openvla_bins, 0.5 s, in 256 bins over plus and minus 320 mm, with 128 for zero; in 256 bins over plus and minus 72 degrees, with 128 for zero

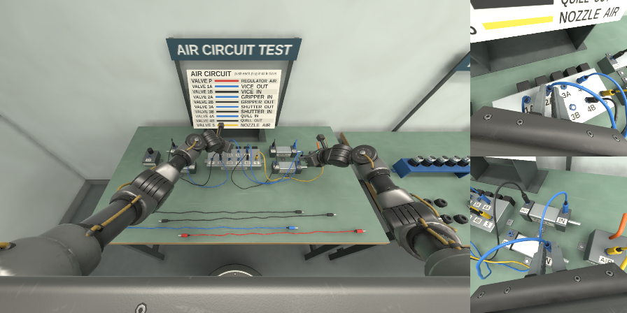R 339 7 859, -34 4 94, 85 -41 33, 12. L -35 -54 909, 33 4 94, 86 40 -32, 12. Base. Head 0 52. Camera 775, 0 -62 -78

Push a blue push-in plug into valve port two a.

128 132 133 128 128 128 0 128 132 133 128 128 128 0 128 128 128 128 128
